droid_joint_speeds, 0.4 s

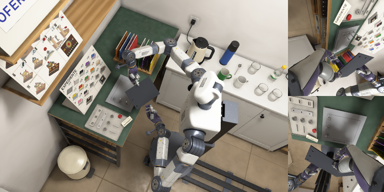R joints 68 52 -63 95 108 -103 87, 445 -196 232, -69 61 -39, 30 -26 -92, 0, tips 15 41 124, 23 53 126, 6 53 125, -10 43 56, -22 42 51. L joints 23 38 -81 133 -23 -36 -135, 337 -82 167, 43 -83 36, -29 26 92, 32, tips 15 -23 124, 24 -70 126, 6 -70 125, -10 -40 66, -22 -40 60. Torso joints 777. Camera 398 645 1703, -1 -46 -89, -98 -17 10

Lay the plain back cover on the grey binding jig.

[0.00, 0.00, 0.00, 0.01, 0.00, 0.00, 0.01, 1.00, 0.000, 0.000, 0.000, 0.000, 0.000, 0.000, 0.000, 0.000, 0.000, 0.000, 0.000, 0.000, 0.000, 0.000, 0.000, 0.21, -0.21, -0.05, -0.02, 0.27, -0.24, -0.08, 0.83, 0.000, -0.011, 0.000, 0.000, 0.018, 0.000, 0.000, 0.014, 0.000, 0.000, 0.000, 0.000, 0.000, 0.000, 0.000, 0.000]
